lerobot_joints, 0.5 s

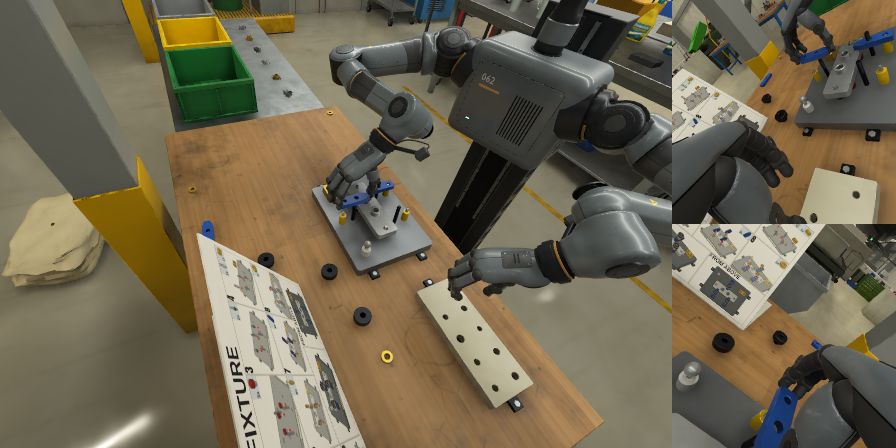R joints 60 56 -63 129 40 -96 95, 534 -89 112, 1 1 -100, 97 -26 1, 75, tips 18 1 124, 28 92 125, 6 92 125, -16 86 121. L joints 28 83 -21 123 98 -60 -14, 522 238 134, 1 0 -100, -57 82 -1, 40, tips 17 -18 124, 26 -75 125, 6 -75 124, -15 -75 121. Torso joints 605. Base. Camera 928 263 626, -45 -46 -76, -77 63 7
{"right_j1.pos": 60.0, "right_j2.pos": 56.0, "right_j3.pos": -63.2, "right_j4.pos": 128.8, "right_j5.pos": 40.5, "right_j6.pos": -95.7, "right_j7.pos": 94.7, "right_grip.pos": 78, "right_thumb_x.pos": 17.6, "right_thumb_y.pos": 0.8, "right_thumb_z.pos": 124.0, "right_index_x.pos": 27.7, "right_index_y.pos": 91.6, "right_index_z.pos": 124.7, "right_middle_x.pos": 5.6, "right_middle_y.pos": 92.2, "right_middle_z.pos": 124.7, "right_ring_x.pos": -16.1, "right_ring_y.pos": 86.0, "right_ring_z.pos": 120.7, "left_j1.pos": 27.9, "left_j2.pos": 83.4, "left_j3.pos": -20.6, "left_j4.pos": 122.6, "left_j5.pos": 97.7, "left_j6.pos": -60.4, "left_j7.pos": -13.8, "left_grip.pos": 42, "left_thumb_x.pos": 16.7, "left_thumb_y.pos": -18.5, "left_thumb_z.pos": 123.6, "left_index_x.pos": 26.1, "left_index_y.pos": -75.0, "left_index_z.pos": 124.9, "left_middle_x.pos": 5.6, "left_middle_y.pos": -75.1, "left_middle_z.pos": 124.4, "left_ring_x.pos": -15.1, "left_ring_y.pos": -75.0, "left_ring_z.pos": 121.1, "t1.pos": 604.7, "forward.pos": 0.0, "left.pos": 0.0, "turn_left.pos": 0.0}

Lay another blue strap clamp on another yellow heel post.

{"right_j1.pos": 59.3, "right_j2.pos": 56.1, "right_j3.pos": -63.7, "right_j4.pos": 128.7, "right_j5.pos": 39.7, "right_j6.pos": -95.1, "right_j7.pos": 94.6, "right_grip.pos": 63, "right_thumb_x.pos": 19.4, "right_thumb_y.pos": 20.7, "right_thumb_z.pos": 124.0, "right_index_x.pos": 26.6, "right_index_y.pos": 79.4, "right_index_z.pos": 124.9, "right_middle_x.pos": 5.6, "right_middle_y.pos": 85.4, "right_middle_z.pos": 124.5, "right_ring_x.pos": -16.2, "right_ring_y.pos": 85.8, "right_ring_z.pos": 120.7, "left_j1.pos": 27.8, "left_j2.pos": 83.5, "left_j3.pos": -20.5, "left_j4.pos": 122.6, "left_j5.pos": 97.7, "left_j6.pos": -60.3, "left_j7.pos": -13.8, "left_grip.pos": 42, "left_thumb_x.pos": 16.7, "left_thumb_y.pos": -18.2, "left_thumb_z.pos": 123.6, "left_index_x.pos": 26.0, "left_index_y.pos": -75.0, "left_index_z.pos": 124.8, "left_middle_x.pos": 5.6, "left_middle_y.pos": -74.8, "left_middle_z.pos": 124.4, "left_ring_x.pos": -15.2, "left_ring_y.pos": -74.7, "left_ring_z.pos": 120.8, "t1.pos": 604.9, "forward.pos": 0.0, "left.pos": 0.0, "turn_left.pos": 0.0}
